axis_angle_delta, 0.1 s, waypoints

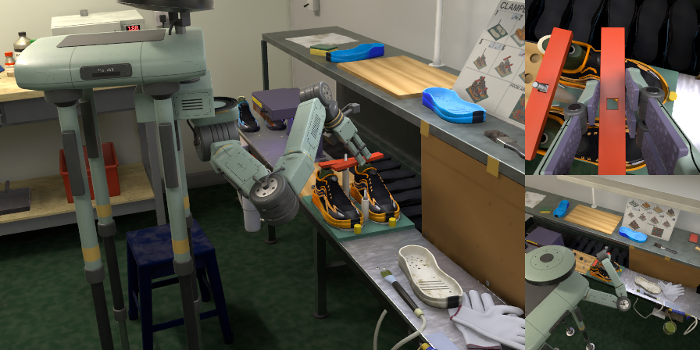R 633 1 198, 54 22 -81, 39 -92 1, 25. Base. Camera 209 -1671 859, 8 92 -38, 99 -10 -5

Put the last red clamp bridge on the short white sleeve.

position: 1.0 -4.5 -3.6; rotation: 0.05 0.10 -0.99 11.3; gripper: 1.6
